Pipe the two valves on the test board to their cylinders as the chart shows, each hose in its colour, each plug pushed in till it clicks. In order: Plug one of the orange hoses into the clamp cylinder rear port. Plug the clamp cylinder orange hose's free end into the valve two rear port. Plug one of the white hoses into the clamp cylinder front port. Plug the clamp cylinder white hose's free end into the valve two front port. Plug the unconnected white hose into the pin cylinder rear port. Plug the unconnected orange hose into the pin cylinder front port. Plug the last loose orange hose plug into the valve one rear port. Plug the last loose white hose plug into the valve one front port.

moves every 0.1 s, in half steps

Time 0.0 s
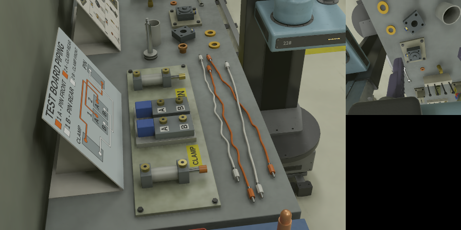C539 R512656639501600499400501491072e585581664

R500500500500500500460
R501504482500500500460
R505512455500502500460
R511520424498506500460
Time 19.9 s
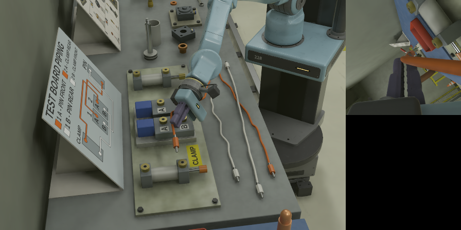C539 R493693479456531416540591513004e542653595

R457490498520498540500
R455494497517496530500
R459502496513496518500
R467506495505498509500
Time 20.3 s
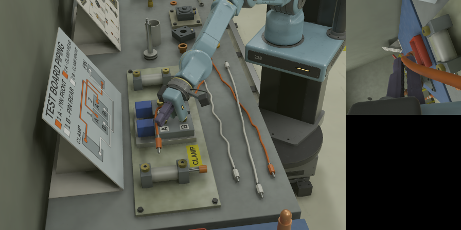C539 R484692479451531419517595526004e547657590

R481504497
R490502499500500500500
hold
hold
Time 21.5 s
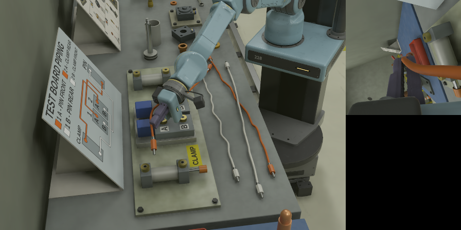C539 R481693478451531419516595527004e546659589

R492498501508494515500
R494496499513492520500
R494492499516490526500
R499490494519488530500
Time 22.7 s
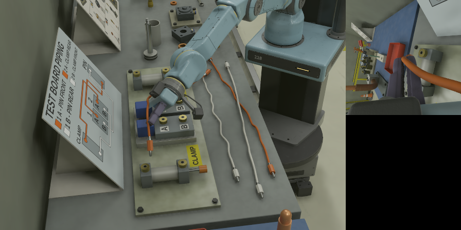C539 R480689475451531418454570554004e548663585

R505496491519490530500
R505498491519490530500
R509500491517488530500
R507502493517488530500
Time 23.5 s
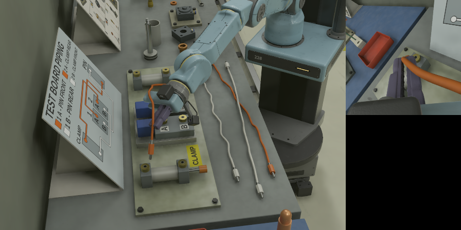C539 R483690472451531418422526557004e550667583

R509506493516490528500
R509506493516492524500
R505506495511492519500
R503508495508494513500
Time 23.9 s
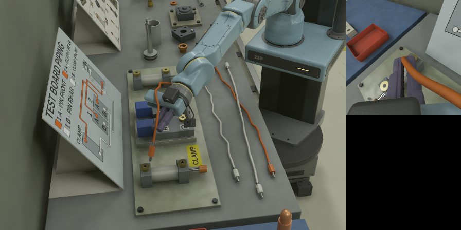C539 R484691470451531418415505552004e551668582

R502508498505498509500
R502504500
R500502500
hold
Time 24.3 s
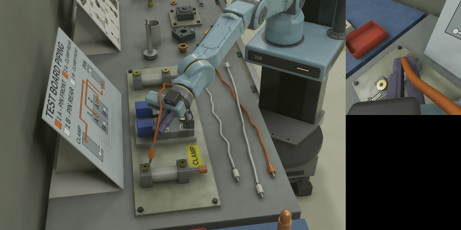C539 R485692470451531419414500552004e551669581

hold
hold
hold
R492500501
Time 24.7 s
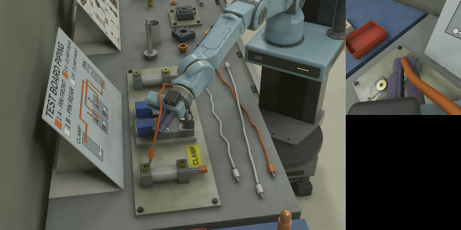C539 R484692470451531419414500552004e551669581

R484502502
R484504502
R492504499
R495508497
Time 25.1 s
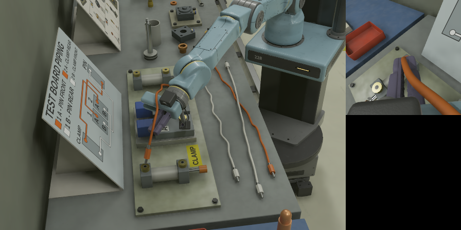C539 R482693470451531419414500552004e549672581

R495512497
R497510496
R497508496
R497504492
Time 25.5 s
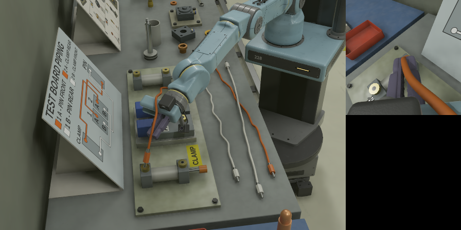C539 R481695469451531419414500552004e549676581

R499498490498498502500
R498498488491498505500
R496500488483500511500
R496504488478500513500
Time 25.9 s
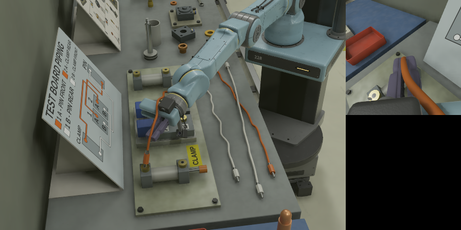C539 R480694467450521416414499551004e548683580

R496506488478500513500
R497510490483500509500
R497514494490500503500
R498516498498500500500
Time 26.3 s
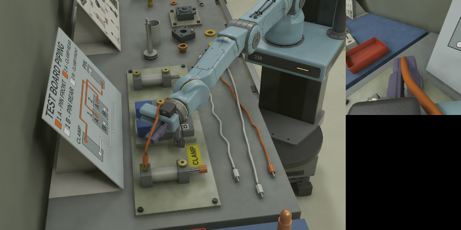C539 R480695465449508415414500551004e548689579

R500520498
R500520498
R500520498
hold
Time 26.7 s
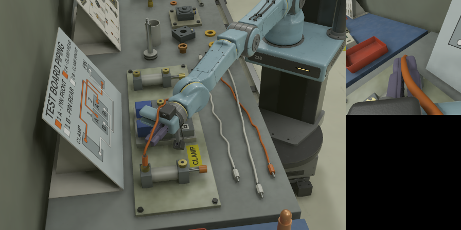C539 R480696465449507414414500551004e547692579

R500514500
hold
hold
hold
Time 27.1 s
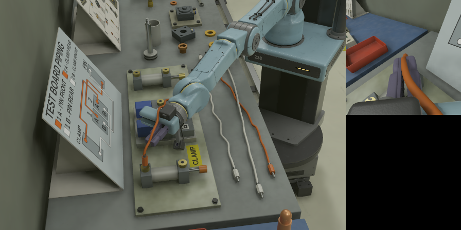C539 R480697465449508414414500551004e547691579

hold
R500502498500500500500
hold
hold
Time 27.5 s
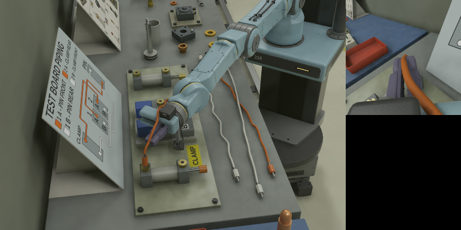C539 R480696465449507414414500551004e547692579

R500506500
R500506500502500498524
hold
R500506500502500500500
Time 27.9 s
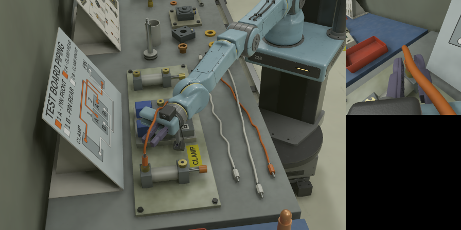C539 R480697465449508415414500551021e547692579

hold
R500498500
hold
hold
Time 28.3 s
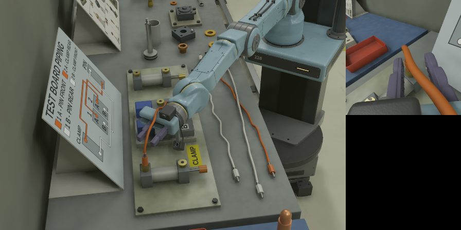C539 R480697465449508415414500551029e547691579

R503502504503500493500
R507506509506500487500
R508502511503502477500
R507500507497506466500
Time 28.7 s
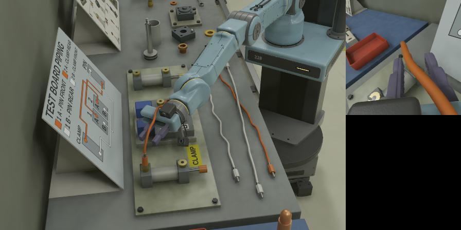C539 R481698467449516415415510553029e548682580

R507496505490508457500
R509492507487510451500
R507496507486512449500
R511494506486512449500
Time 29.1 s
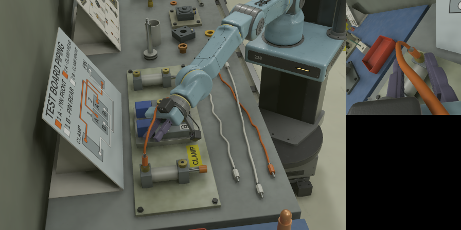C539 R483696468450526417430544556029e550677580

R513494506486512447500
R511490506486514449500
R515492506486514449500
R517494506488516449500
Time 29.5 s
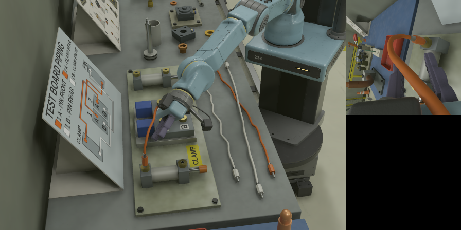C539 R486695469454536419459573555029e553672579

R517492508489518451500
R523492505487518451500
R533490507485518452500
R542488510486516458500
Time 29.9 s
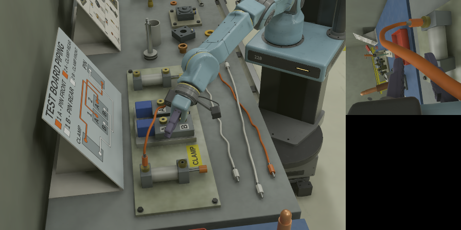C539 R492693471457544421496587550029e557666579

R563486515505506477500
R574488521532494497500
R567490531548486507500
R550498537554482508500
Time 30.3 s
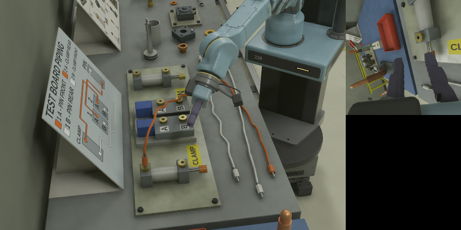C539 R506690476463563431496573569029e569654579

R539504543556480508500
R537504547555478506500
R538506553555474504500
R535510560555472500500
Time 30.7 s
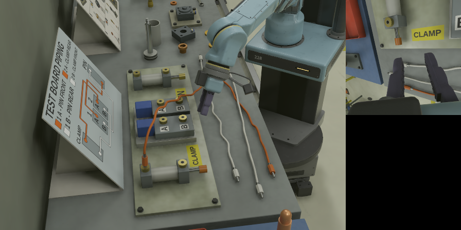C539 R515691487470584455480540589029e572652579

R532512566554472498500
R529512571552470496500
R527514575551468492500
R526518579551468488500
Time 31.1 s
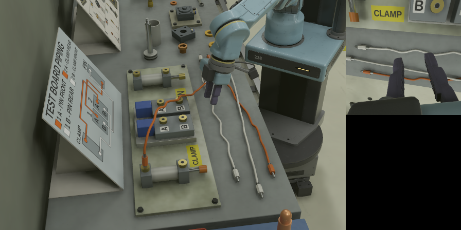C539 R521694502481597484460507591029e572651580

R520518582549468487500
R519518586550466484500
R515518587548466481500
R511520587547466479500
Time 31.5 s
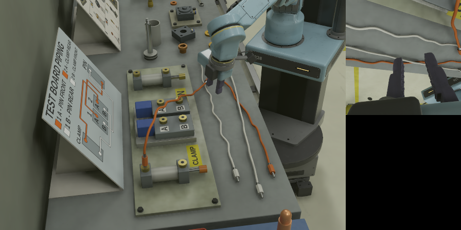C539 R525698521494599515438484577029e572649581

R507520590545468475500
R505522588545468473500
R503520587544468471500
R502522583542470468500
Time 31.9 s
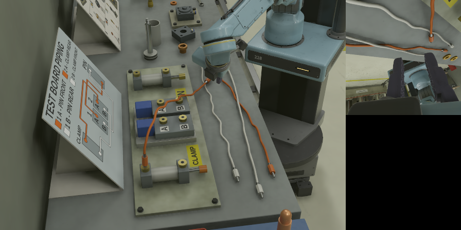C539 R527702539506589545419478554029e571648582

R498522579539472466500
R495524578541472462500
R497526575541474460500
R492532572537476460500
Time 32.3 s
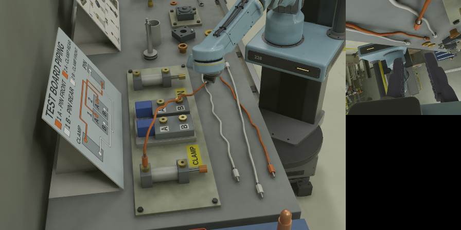C539 R526707556517569570406491532029e567651582

R492536566526482470500
R492540558517490481500
R496536539509496491500
R499530518
